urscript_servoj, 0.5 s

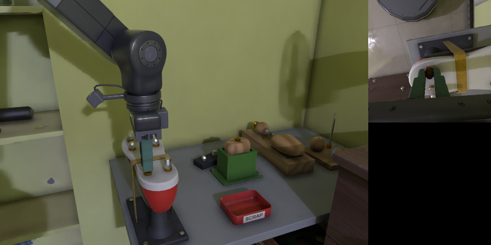R joints 16 29 105 0 47 25, 416 -169 196, 0 0 -100, 65 76 0, 14. Torso joints 473. Camera 31 -525 479, 77 53 -35, 56 -83 -1
servoj([0.2775, 0.5026, 1.8305, 0.0005, 0.8118, 0.4289])
rq_move(222)
set_torso([0.473])

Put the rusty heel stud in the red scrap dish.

servoj([0.2759, 0.5008, 1.8268, -0.0004, 0.8172, -0.6790])
rq_move(241)
